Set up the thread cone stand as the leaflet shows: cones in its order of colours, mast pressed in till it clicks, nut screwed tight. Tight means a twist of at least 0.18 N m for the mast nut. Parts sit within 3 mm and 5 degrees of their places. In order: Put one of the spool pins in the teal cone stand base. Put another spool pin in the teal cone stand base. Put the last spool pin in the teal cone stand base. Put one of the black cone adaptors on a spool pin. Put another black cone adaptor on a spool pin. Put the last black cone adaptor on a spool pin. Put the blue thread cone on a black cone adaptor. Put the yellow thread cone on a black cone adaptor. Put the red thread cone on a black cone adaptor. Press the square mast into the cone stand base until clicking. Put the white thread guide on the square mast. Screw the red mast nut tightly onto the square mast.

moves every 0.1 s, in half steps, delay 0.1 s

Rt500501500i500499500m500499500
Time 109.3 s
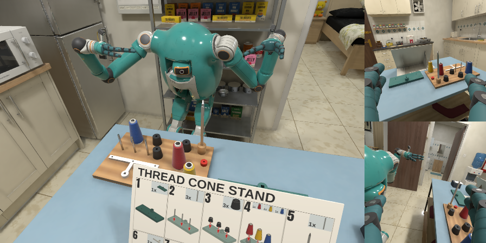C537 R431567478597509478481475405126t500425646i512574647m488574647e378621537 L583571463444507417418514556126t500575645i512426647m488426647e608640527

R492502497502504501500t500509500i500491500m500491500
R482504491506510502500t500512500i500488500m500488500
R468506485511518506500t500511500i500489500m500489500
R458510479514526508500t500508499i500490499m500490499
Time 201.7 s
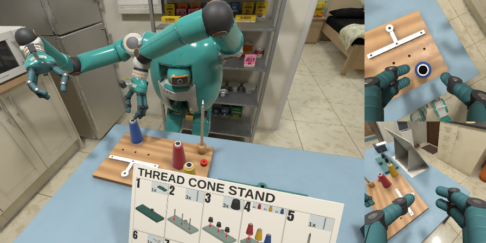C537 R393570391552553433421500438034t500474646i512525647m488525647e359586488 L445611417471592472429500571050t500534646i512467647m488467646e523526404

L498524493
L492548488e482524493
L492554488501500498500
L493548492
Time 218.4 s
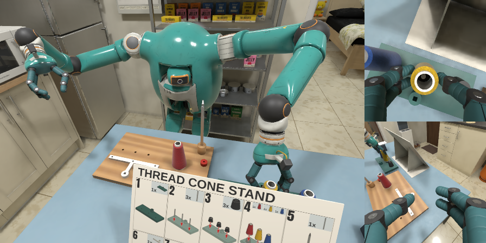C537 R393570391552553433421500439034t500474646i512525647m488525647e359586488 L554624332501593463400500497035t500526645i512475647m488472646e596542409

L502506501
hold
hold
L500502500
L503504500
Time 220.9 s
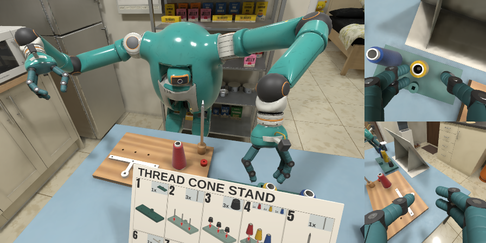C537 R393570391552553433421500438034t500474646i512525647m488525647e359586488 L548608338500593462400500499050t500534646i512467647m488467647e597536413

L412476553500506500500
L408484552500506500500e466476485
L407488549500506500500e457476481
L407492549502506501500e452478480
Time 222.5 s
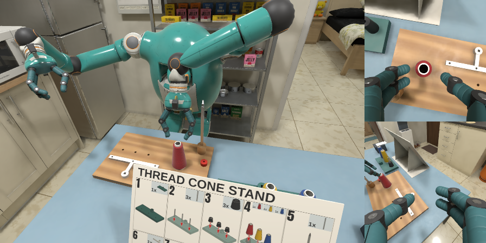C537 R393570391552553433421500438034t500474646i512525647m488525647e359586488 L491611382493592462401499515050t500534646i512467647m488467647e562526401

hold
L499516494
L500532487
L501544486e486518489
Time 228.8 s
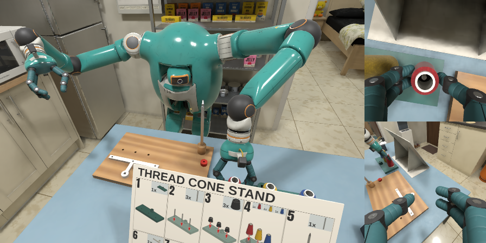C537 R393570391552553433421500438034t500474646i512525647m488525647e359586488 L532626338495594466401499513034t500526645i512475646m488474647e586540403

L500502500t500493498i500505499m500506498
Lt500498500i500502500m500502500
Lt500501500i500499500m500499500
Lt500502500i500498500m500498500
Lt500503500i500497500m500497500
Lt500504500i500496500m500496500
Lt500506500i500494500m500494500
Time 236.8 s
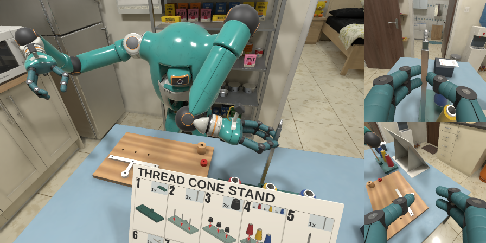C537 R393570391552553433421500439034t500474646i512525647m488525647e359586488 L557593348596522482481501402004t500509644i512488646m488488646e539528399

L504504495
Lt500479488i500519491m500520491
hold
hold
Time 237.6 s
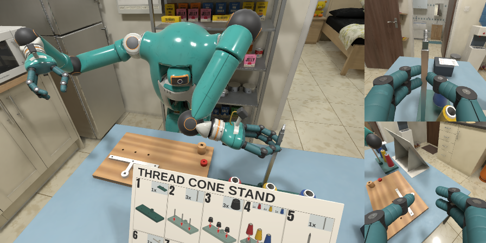C537 R393570391552553433421500438034t500474646i512525647m488525647e359586488 L558595348596522482481500402004t500509644i512488646m488488646e541532397

L500512503
L500508500
L497510500
L496512499501502498500
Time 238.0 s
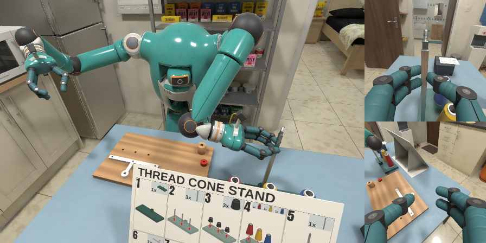C537 R393570391552553433421500438034t500474646i512525647m488525647e359586488 L558597348596522482481501402004t500509644i512488646m488488646e542533397

L497512498
L498510499
L498510499
L500512500
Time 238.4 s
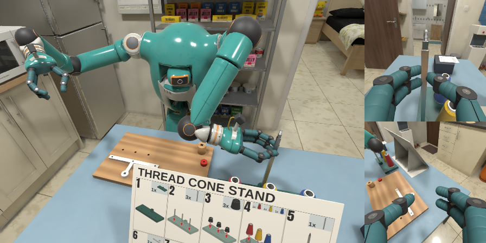C537 R393570391552553433421500438034t500474646i512525647m488525647e359586488 L557600348596522481480501402004t500509644i512488646m488488646e541535396

L500512500
L500510500
L500508500
hold
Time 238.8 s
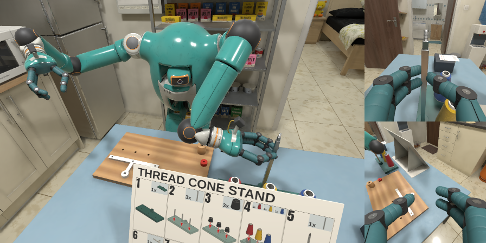C537 R393570391552553433421500438034t500474646i512525647m488525647e359586488 L558602347596522481480501402004t500509644i512488646m488488646e540537395

hold
L500506500
L500510500
L500514500
L500518500
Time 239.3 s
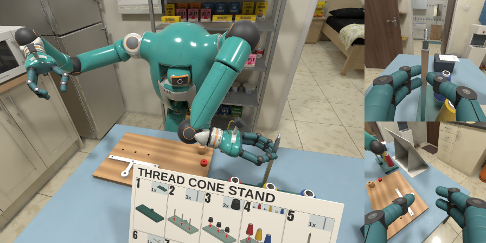C537 R393570391552553433421500438034t500474646i512525647m488525647e359586488 L557602348596521481480501402004t500509644i512488646m488488646e540537395

L501522498
L501524498
L500524500t500477487i500518492m500518491
hold
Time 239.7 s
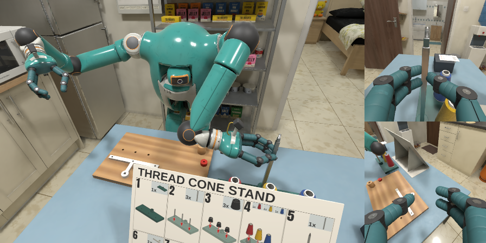C537 R393570391552553433421500438034t500474646i512525647m488525647e359586488 L557604347596521481480501402004t500510644i512489646m488489646e539539394

L502516501503500502500
hold
L500514500
L500504500
L502496501
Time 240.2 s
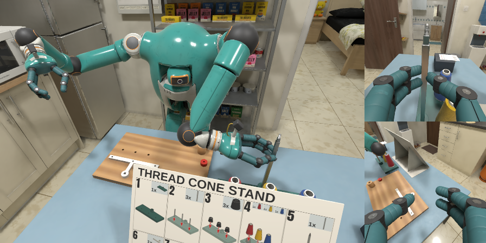C537 R393570391552553433421500438034t500474646i512525647m488525647e359586488 L557604347596521481480502402004t500509644i512488646m488488646e540539395

L502494501
hold
hold
hold
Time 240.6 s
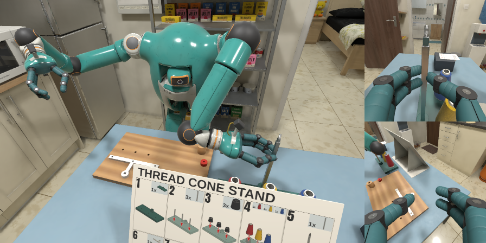C537 R393570391552553433421500438034t500474646i512525647m488525647e359586488 L557603347596522481480502402004t500509644i512489646m488489646e540538395

L499500502
L499502502
hold
L500502503t500482491i500514494m500514494
Lt500494497i500505498m500505498
Lt500501500i500499500m500499500
Lt500502500i500498500m500498500
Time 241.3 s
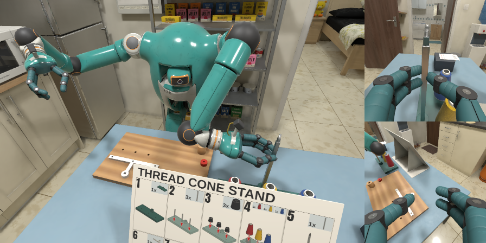C537 R393570391552553433421500438034t500474646i512525647m488525647e359586488 L557603347596522481480502402005t500510645i512488646m488488646e540538395

Lt500502500i500496500m500497500
Lt500503500i500496500m500496500
Lt500508500i500494500m500494500
Lt500509500
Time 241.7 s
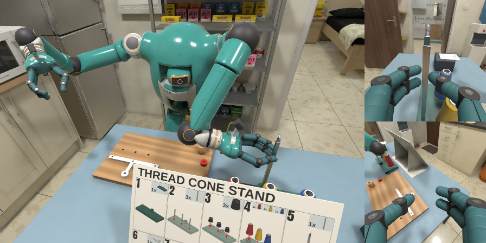C537 R393570391552553433421500438034t500474646i512525647m488525647e359586488 L557604348596522481480502402011t500514645i512485646m488485646e540538395

Lt500506500
Lt500502500
Lm500499500
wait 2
L478496503
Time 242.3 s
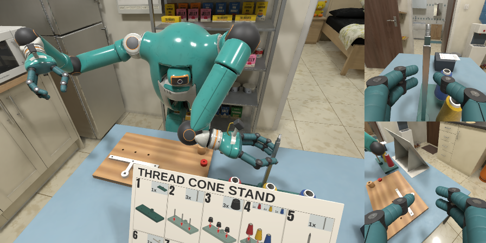C537 R393570391552553433421500438034t500474646i512525647m488525647e359586488 L557604348596522481480502402024t500522645i512481646m488480646e540538395

L453494508502502501500
L430500514511512506500
L418512519521522512500
L410520523529530518500
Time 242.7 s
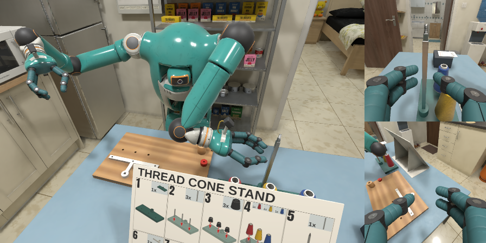C537 R393570391552553433421500438034t500474646i512525647m488525647e359586488 L548603349595524478477505403024t500522645i512481646m488480646e536538395

L406526525532534521500
L404528524532534521500
L404528524532534521500
L404526524534534522500
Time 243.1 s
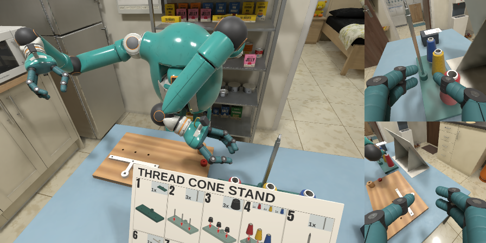C537 R393570391552553433421500438034t500474646i512525647m488525647e359586488 L525610355581546463449523417024t500522645i512481646m488480646e530535398

L406526522534534522500e487492507
L406526522532534521500
L406526522532534521500
L406530522534534522500
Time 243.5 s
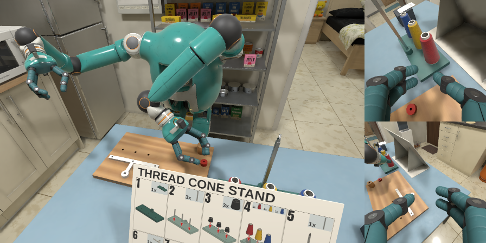C537 R393570391552553433421500438034t500474646i512525647m488525647e359586488 L506615359564565459429530437024t500522645i512481646m488480646e528534399

L406528522533536523500
L406526522531536522500
L407526523532534521500
L407528523532534521500
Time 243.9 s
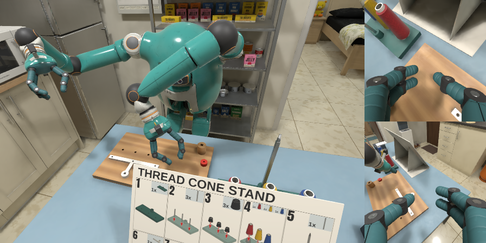C537 R393570391552553433421500438034t500474646i512525647m488525647e359586488 L482622365539585464409529470024t500521645i512481646m488480646e524539398

L407528523534534522500
L407530523534536522500
L407532523531536522500
L410536523531534522500
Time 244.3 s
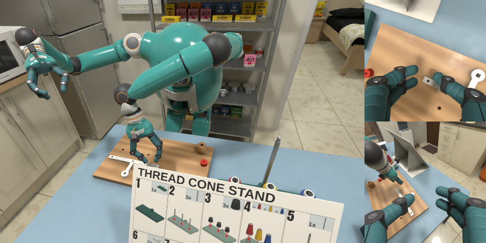C537 R393570391552553433421500439034t500474646i512525647m488525647e359586488 L464628370520595478402520497024t500521645i512481646m488480646e521546397

L418538519531532519500
L435536515523526516500
L456528511516518512500
L477516507509510507500
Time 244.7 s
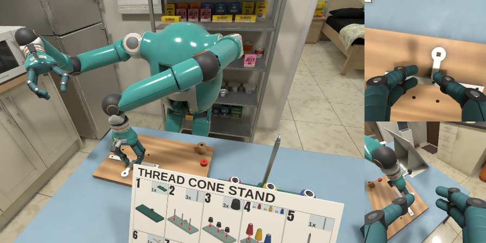C537 R393570391552553433421500439034t500474646i512525647m488525647e359586488 L446636375503600497403504522024t500521645i512481646m488480646e513559398

hold
hold
hold
L500512497500502500500
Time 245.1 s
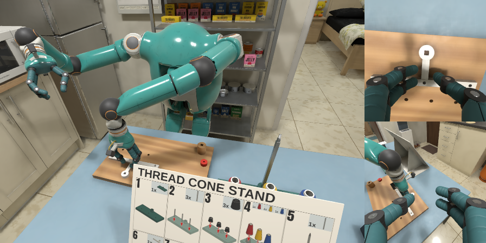C537 R393570391552553433421500438034t500474646i512525647m488525647e359586488 L443638376500600501404500527024t500521645i512481646m488480646e512562398

L498524496
L498528496502502501500
L500522497
L500514500
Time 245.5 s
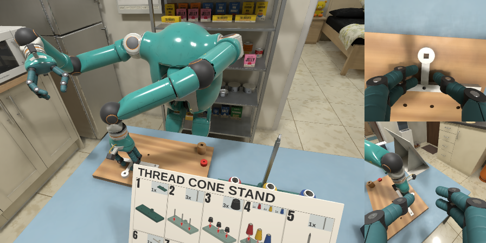C537 R393570391552553433421500438034t500474646i512525647m488525647e359586488 L443642375500600502404499528024t500521645i512481646m488480646e511565399

hold
hold
Lt500496500i500503500m500503500
Lm500504500
Lt500496500i500504500
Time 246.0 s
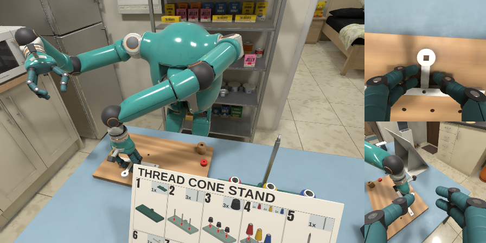C537 R393570391552553433421500438034t500474646i512525647m488525647e359586488 L443643375499600502404499528021t500520645i512482646m488481646e511566399

Lt500496500i500504500m500504500
Lt500496500m500504500
Lt500496500i500504500m500504500
Lt500496500i500504500m500504500
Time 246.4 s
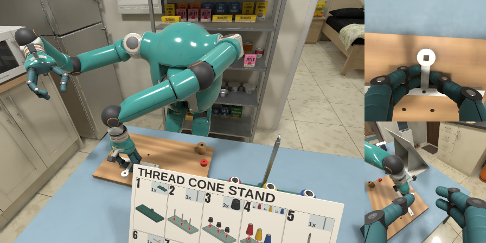C537 R393570391552553433421500438034t500474646i512525647m488525647e359586488 L443643375499600502404499528012t500515645i512486646m488486646e511566399

Lt500499500i500499500m500500501
Lt500491496i500506498m500507497
Lt500482491i500513494m500514494
L500502500t500476487i500519492m500519491
Li500518492
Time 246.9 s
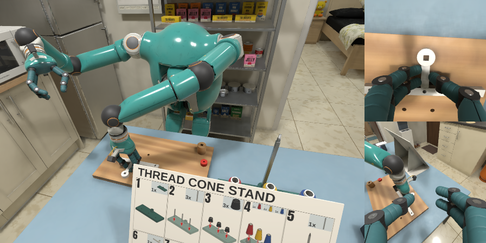C537 R393570391552553433421500438034t500474646i512525647m488525647e359586488 L443643375500600502404499528009t500513645i512487646m488487646e511566399

hold
hold
L513482503500488500500
L530462504500474500500e535456485
L553446501498456499500
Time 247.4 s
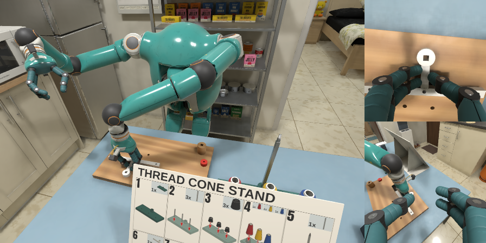C537 R393570391552553433421500438034t500474646i512525647m488525647e359586488 L446640375500600501402499519008t500513644i512487646m488488646e515561397

L570442505500444500500
L582442503500438500500
L584442500500434500500
L584442498503434500500
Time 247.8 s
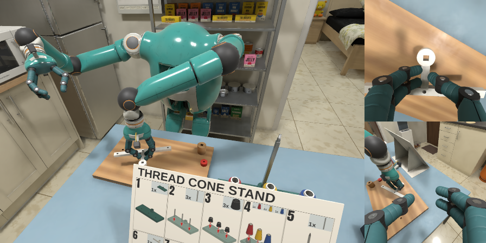C537 R393570391552553433421500438034t500474646i512525647m488525647e359586488 L462627376499600500403499474008t500513644i512487646m488488646e533548393

L583442495503434500500
L586442492501434498500
L586442489501434498500
L584444485501436498500e572454519
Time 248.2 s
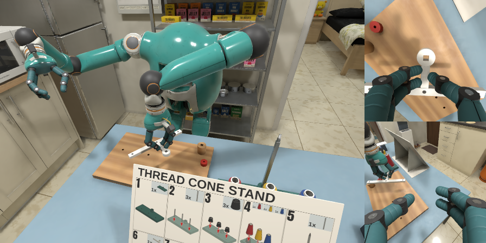C537 R393570391552553433421500438034t500474646i512525647m488525647e359586488 L479616375499600500424499436008t500513644i512487646m488488646e547540394

L583446482501436498500
L583444479501434498500
L584446475500434500500
L582448471500436500500
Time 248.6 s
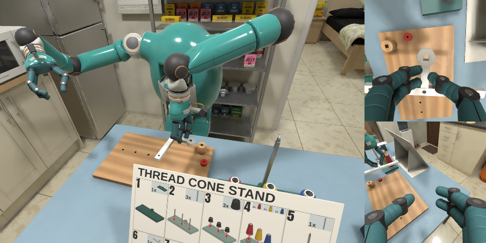C537 R393570391552553433421500438034t500474646i512525647m488525647e359586488 L499602370499600500470499405008t500513644i512487646m488488646e567530400

L582448468501436498500
L580448464501436498500
L580450461500436500500e540484524
L580452457500434500500e533484523
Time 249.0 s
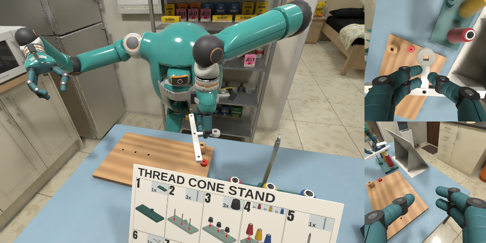C537 R393570391552553433421500438034t500474646i512525647m488525647e359586488 L515593363499600500512500401008t500513644i512487646m488488646e576528404

L580454454498434499500
L577460451501436498500
L576458446500436500500
L576466443498436499500
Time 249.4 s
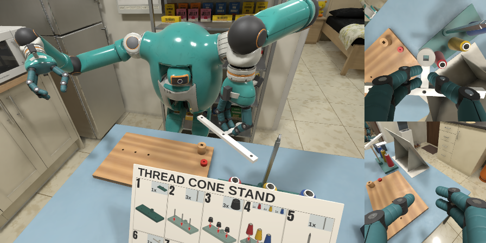C537 R393570391552553433421500438034t500474646i512525647m488525647e359586488 L534582351499600500563501422008t500513644i512487646m488488646e582526408

L576470440498436499500
L575480437501436498500
L571492439500440500500
L557502454498452499500
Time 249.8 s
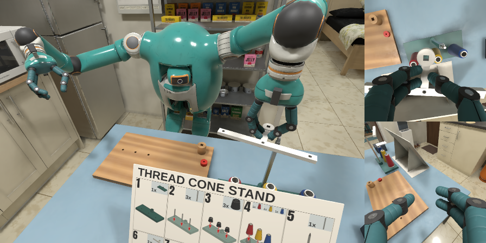C537 R393570391552553433421500439034t500474646i512525647m488525647e359586488 L548577339499600500589501455008t500513644i512487646m488488646e581527407

L541508471498466499500
L521508486498482499500
Lt500478489i500518492m500519491
hold
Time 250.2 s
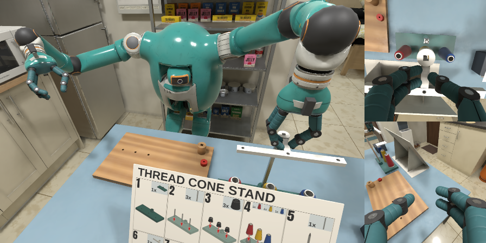C537 R393570391552553433421500438034t500474646i512525647m488525647e359586488 L556579334500600500597500475008t500513644i512487646m488488646e579529405

hold
L503500515499502502500
L506502528e534488525
L507504526500502503500e530490524
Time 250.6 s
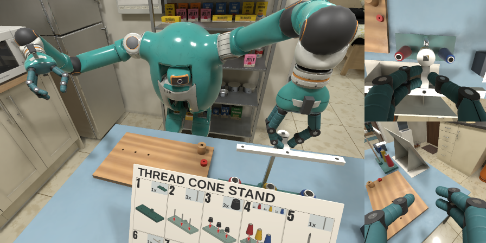C537 R393570391552553433421500438034t500474646i512525647m488525647e359586488 L557579337499600499597500475008t500513644i512487646m488488646e583528407

L503506518
L501510508500500503500
L500510503
L502512501
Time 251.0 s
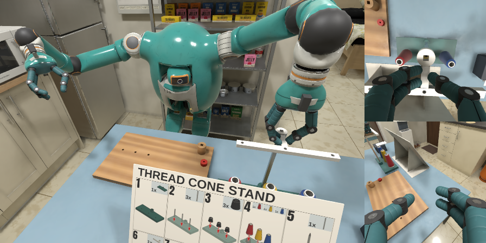C537 R393570391552553433421500438034t500474646i512525647m488525647e359586488 L557580339498600499597502474008t500513644i512487646m488488646e585528409

L500512500
hold
hold
hold
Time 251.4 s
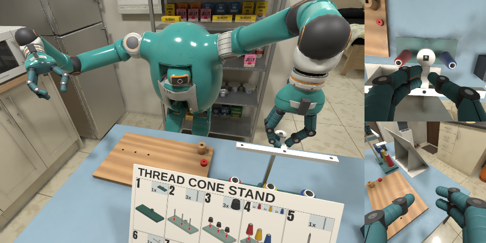C537 R393570391552553433421500438034t500474646i512525647m488525647e359586488 L557582339497600499597502474008t500513644i512487646m488488646e586528409

L500502500
L500508500498500499500
L500512500
L500512500
L500510500
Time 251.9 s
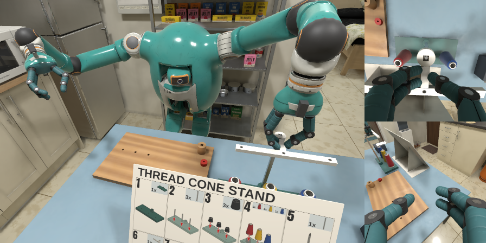C537 R393570391552553433421500438034t500474646i512525647m488525647e359586488 L557584339498600498597502474008t500513644i512487646m488488646e587529409

L500512500
L500512500
hold
L500502500
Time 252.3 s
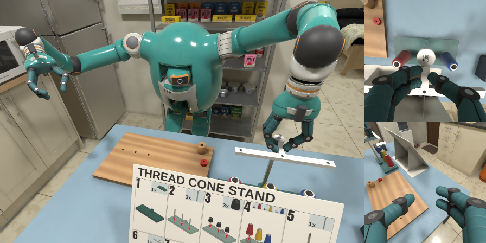C537 R393570391552553433421500438034t500474646i512525647m488525647e359586488 L557586339498600498597502474008t500513644i512487646m488488646e587530409

hold
hold
Lt500481491i500517493m500518492
Lt500491496i500508497m500508497
Lt500501500i500499500m500499500
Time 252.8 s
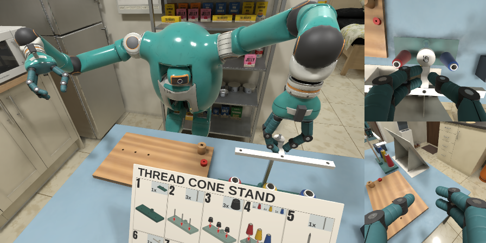C537 R393570391552553433421500438034t500474646i512525647m488525647e359586488 L557587339498600498597502474008t500513644i512487646m488488646e587530409

Lt500502500i500498500m500498500
Lt500502500i500497500m500497500
Lt500503500i500496500m500497500
Lt500505500i500496500m500495500
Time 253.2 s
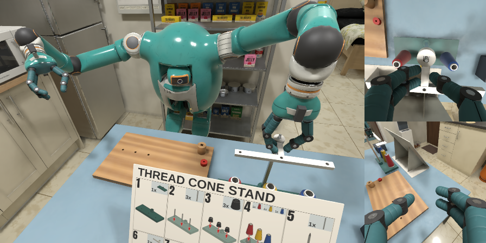C537 R393570391552553433421500438034t500474646i512525647m488525647e359586488 L557587339498600498597502474014t500516645i512485646m488485646e587530409

hold
Li500498500
hold
Lt500501500i500499500
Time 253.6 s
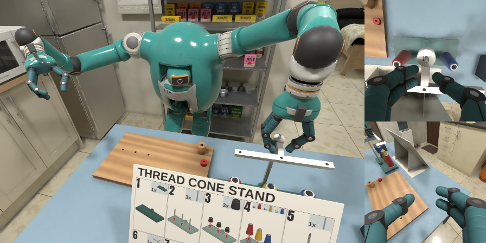C537 R393570391552553433421500438034t500474646i512525647m488525647e359586488 L557587339498600498597502474023t500520645i512481646m488480646e587530409

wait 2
L500478500
L495456503t500505500i500495500m500495500
L468452518500506500500
L443464534501510498500
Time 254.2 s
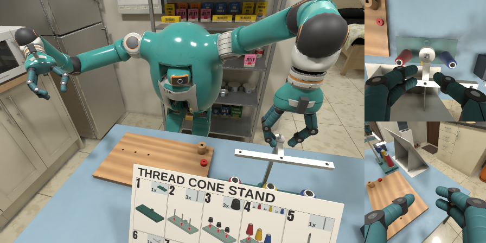C537 R393570391552553433421500438034t500474646i512525647m488525647e359586488 L556581340498600498597502474027t500523645i512479646m488478646e587528409

L430492544501512498500
L427524547500512500500
L431550548500512500500e500496503
L437562547502512501500
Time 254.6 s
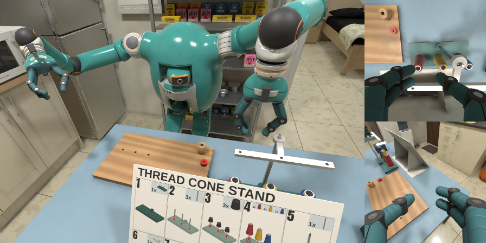C537 R393570391552553433421500438034t500474646i512525647m488525647e359586488 L539583351499600498593500464033t500526645i512476646m488476646e586525411

L443566546502512501500
L450572544503512500500
L455578544503512500500
L459580542502510501500
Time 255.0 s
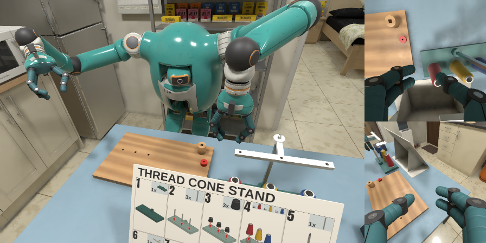C537 R393570391552553433421500438034t500474646i512525647m488525647e359586488 L529597360499600500590500457033t500526645i512476646m488476646e585526409

L465582541500510500500
L470584540500512500500e484512485
L475586539502512501500
L475588539502512501500
